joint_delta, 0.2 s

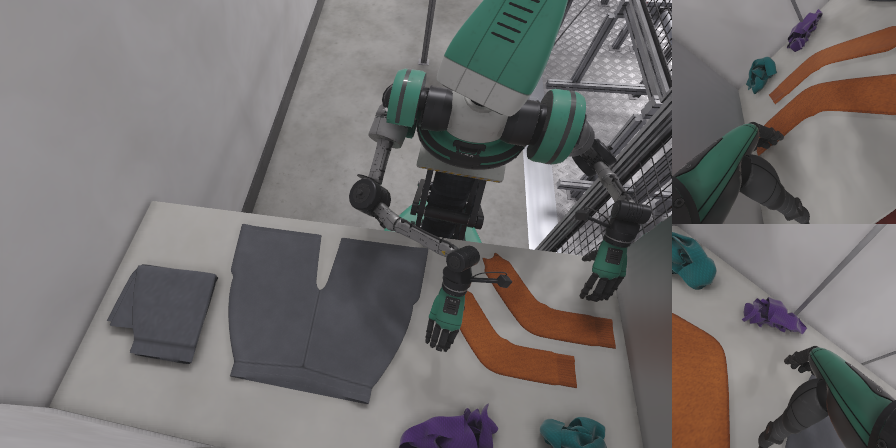R joints 73 9 -61 83 28 -90 57, 595 42 938, 0 0 -100, 100 0 0, 96, tips 15 -12 123, 21 106 124, 4 106 125, -13 107 122, -28 104 102. L joints -26 33 45 140 53 -82 2, 337 396 894, 0 0 -100, -100 0 0, 96, tips 15 12 123, 21 -106 124, 4 -106 125, -13 -107 122, -28 -104 102. Torso joints 233. Base. Camera 900 -88 1950, -45 -21 -87, -30 95 -8

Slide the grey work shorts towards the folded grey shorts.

R498506502505502502499500 L501502496506495498507500 B500488508
